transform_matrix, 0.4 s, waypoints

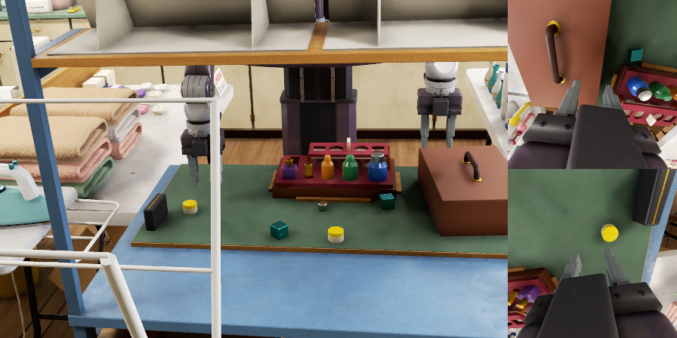R 546 -215 88, 0 1 -100, 4 -100 -1, 46. L 466 322 158, 0 0 -100, -1 -100 0, 45. Base. Camera 1955 171 750, -90 -17 -40, -16 98 -6
right matrix: 0.999 0.037 -0.004 0.546 0.037 -0.999 0.006 -0.215 -0.003 -0.006 -1.000 0.088; gripper: 0.046
left matrix: 1.000 -0.005 -0.003 0.466 -0.005 -1.000 -0.004 0.322 -0.003 0.004 -1.000 0.158; gripper: 0.045
base: 0.000 0.000 0.000

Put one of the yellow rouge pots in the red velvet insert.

right matrix: 0.999 0.046 0.003 0.571 0.046 -0.999 0.001 -0.256 0.003 -0.001 -1.000 0.067
left matrix: 1.000 -0.006 -0.003 0.466 -0.006 -1.000 -0.004 0.322 -0.002 0.004 -1.000 0.158
